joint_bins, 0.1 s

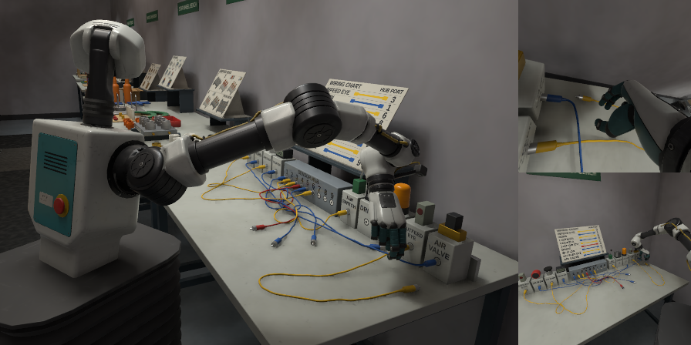R joints -29 128 67 -72 89 -43, 408 -587 82, 3 -5 -100, -85 -53 0, 27, tips 15 26 124, 24 68 125, 6 67 125, -10 40 66, -21 39 59. Torso joints 193. Base. Camera -478 -777 522, 81 52 -29, 55 -84 3

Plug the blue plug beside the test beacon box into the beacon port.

128 128 129 128 128 129 70 128 128 128 128 128 128 128 128 128 128 128 128 128 128 128 128 128 129 130
